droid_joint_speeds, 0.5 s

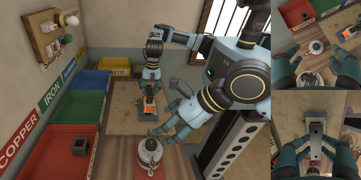R joints 98 23 -89 102 98 -92 -99, 418 -21 140, 0 0 -100, -100 3 0, 23, tips 19 -19 130, 19 20 131, -19 20 131, -19 -19 131. L joints 83 93 -56 129 -76 79 -82, 419 290 250, 45 -29 -85, -53 -85 1, 80, tips 19 48 131, 19 -48 131, -19 -48 131, -19 48 131. Torso joints 670. Base. Camera 535 562 564, -7 -81 -58, -100 5 4

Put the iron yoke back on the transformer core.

[-0.04, 0.00, -0.03, 0.02, -0.05, 0.04, 0.01, 0.93, 0.000, 0.000, 0.000, 0.000, 0.000, 0.000, 0.000, 0.000, 0.000, 0.000, 0.000, 0.000, 0.00, 0.00, 0.00, 0.00, 0.00, 0.00, 0.00, 0.29, 0.000, 0.000, 0.000, 0.000, 0.000, 0.000, 0.000, 0.000, 0.000, 0.000, 0.000, 0.000, 0.000, 0.000, 0.000, 0.000]
